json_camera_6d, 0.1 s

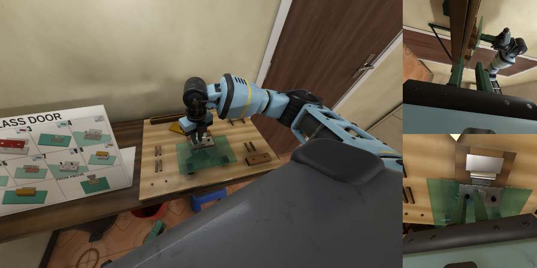R -17 23 539, 0 67 74, 84 -40 36, 16. L -122 274 398, 40 -68 61, -1 -67 -74, 24. Base. Head -27 48. Camera 1365, 0 -67 -74
{"right": {"position": [-0.017, 0.023, 0.539], "rotation": [-0.544, -0.622, 0.563, 0.839, -0.403, 0.365], "gripper": 0.016}, "left": {"position": [-0.122, 0.274, 0.398], "rotation": [-0.918, -0.288, 0.273, -0.011, -0.670, -0.742], "gripper": 0.024}, "base": [0.000, 0.000, 0.000], "head": [-0.470, 0.836]}

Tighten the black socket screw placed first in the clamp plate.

{"right": {"position": [-0.014, 0.021, 0.537], "rotation": [-0.838, -0.405, 0.365, 0.545, -0.622, 0.562], "gripper": 0.016}, "left": {"position": [-0.122, 0.274, 0.398], "rotation": [-0.918, -0.288, 0.273, -0.011, -0.670, -0.742], "gripper": 0.024}, "base": [0.000, 0.000, 0.000], "head": [-0.468, 0.836]}
